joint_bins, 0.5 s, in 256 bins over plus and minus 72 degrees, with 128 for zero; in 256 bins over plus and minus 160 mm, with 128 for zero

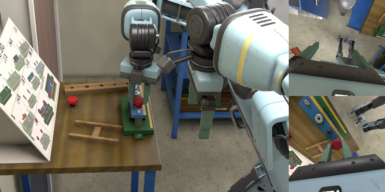R joints 121 41 -89 129 -84 91 -159, 372 -144 125, 0 0 -100, -92 39 0, 31. L joints 14 129 56 129 -38 90 -117, 285 230 335, 0 0 -100, 0 -100 0, 110. Torso joints 408. Base. Camera 486 960 876, -10 -83 -56, -100 9 5

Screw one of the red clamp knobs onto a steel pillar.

125 128 126 129 124 126 128 1 128 128 128 128 128 128 128 255 128 128 128 128
